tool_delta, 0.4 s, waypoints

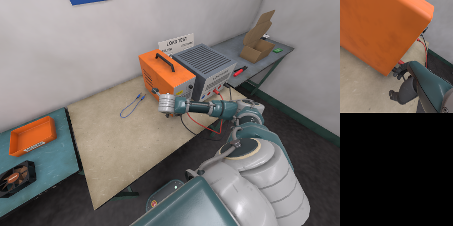R 7 565 391, -24 97 5, 73 15 67, 39, tips 15 20 124, 24 74 125, 6 74 125, -10 40 66, -21 39 59. Base. Head -32 55. Camera 678, 0 82 58, 100 0 0

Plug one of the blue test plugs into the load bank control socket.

R511427497523492468501t500500500i500501500m500501500r500500500l500500500 B500500500
